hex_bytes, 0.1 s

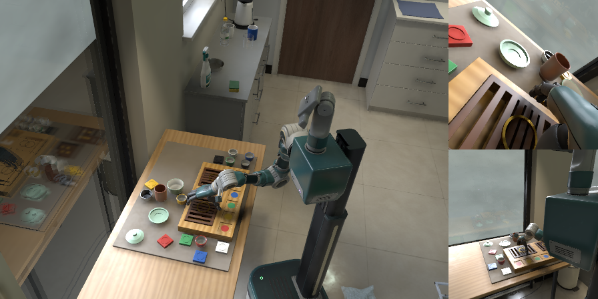R -39 1476 1285, 0 100 0, -98 0 22, 96, tips 13 -27 114, 21 122 114, 4 122 115, -13 123 111, -29 119 90. Base. Camera 1538, 3 66 75, 100 -4 0

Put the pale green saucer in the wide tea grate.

8077F77A2800800800000800800800800800800800800800800800800800800800800800800
